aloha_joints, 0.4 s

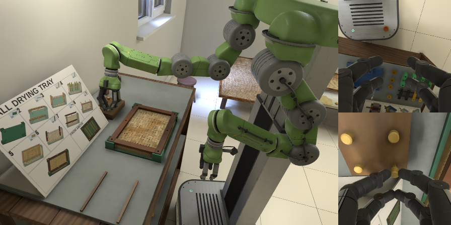R joints -4 21 56 27 156 121 -19, 638 -83 78, 8 30 -95, -96 26 0, 9, tips 18 -12 147, 18 13 147, -18 6 146, -18 -6 146. L joints -4 -49 16 144 123 144 32, 193 191 -10, 0 0 -100, 7 100 0, 35, tips 19 25 146, 18 -25 147, -18 -25 147, -18 25 147. Torso joints 671. Base. Camera 410 785 665, -6 -83 -56, -100 0 10
[-0.063, -0.849, 0.277, 2.513, 2.145, 2.516, 0.565, 0.28, 0.019, 0.025, 0.146, 0.018, -0.025, 0.147, -0.018, -0.025, 0.147, -0.018, 0.025, 0.147, -0.073, 0.370, 0.972, 0.478, 2.720, 2.108, -0.325, 0.07, 0.018, -0.012, 0.147, 0.018, 0.013, 0.147, -0.018, 0.006, 0.146, -0.018, -0.006, 0.146, 0.671, 0.000, 0.000, 0.000]

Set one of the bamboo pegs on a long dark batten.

[-0.062, -0.850, 0.276, 2.514, 2.146, 2.514, 0.565, 0.28, 0.019, 0.025, 0.146, 0.018, -0.025, 0.147, -0.018, -0.026, 0.147, -0.018, 0.025, 0.146, -0.089, 0.354, 1.054, 0.480, 2.657, 2.204, -0.331, 0.00, 0.018, -0.008, 0.145, 0.018, 0.006, 0.144, -0.018, 0.002, 0.144, -0.018, -0.003, 0.145, 0.671, 0.000, 0.000, 0.000]
